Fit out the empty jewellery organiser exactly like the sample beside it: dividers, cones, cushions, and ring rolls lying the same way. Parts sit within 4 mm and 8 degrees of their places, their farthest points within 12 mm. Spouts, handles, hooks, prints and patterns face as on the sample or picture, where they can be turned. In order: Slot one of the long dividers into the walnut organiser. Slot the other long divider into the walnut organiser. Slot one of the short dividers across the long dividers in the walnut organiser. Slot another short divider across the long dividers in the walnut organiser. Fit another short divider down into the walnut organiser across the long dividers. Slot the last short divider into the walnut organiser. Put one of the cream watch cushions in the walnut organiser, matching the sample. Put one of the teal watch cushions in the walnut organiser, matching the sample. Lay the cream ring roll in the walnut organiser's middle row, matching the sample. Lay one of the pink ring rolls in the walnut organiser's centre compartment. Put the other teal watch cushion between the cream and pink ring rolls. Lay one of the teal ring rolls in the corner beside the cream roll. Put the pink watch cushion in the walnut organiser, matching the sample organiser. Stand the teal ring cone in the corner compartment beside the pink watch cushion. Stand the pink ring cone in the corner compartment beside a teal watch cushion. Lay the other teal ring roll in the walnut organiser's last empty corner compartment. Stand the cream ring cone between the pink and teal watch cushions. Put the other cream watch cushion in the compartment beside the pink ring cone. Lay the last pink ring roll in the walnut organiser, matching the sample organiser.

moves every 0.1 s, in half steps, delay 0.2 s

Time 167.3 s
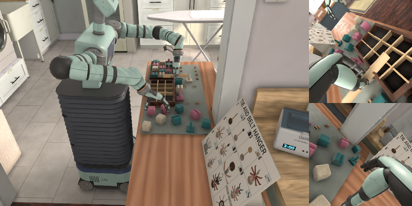C535 R496675490500600500600500492080t513490603i518589604m503590605e404609473 L524685588500599514505486599001t513468604i518454605m503455605e501648675

L444512414506500498500
L443510416506500498500t499493498
L448512425504500501500
L456514437504500501500
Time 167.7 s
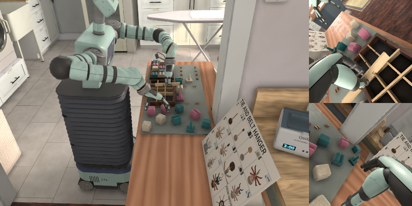C535 R496675490500600500600500492080t513490603i518589604m503590605e404609473 L511688569501598520505480598001t513468604i518454605m503455605e502646657

L468514456506500498500
L482514479506500498500
L491512493504500501500
hold
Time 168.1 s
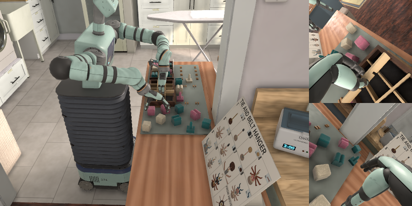C535 R496675490500600500600500492080t513490603i518589604m503590605e404609473 L503692556501597525505475597001t512468604i518454605m503455605e500646642

L499498503
hold
hold
L497502503499508498500
L498508505499514498500
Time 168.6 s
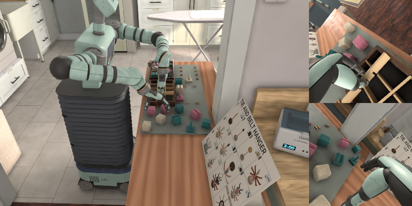C535 R496675490500600500600500492080t513490603i518589604m503590605e404609473 L503693556501597526505474596001t512468604i518454605m503455605e500646640

L499506503500510500500
L499504496
L498502494
L498502494
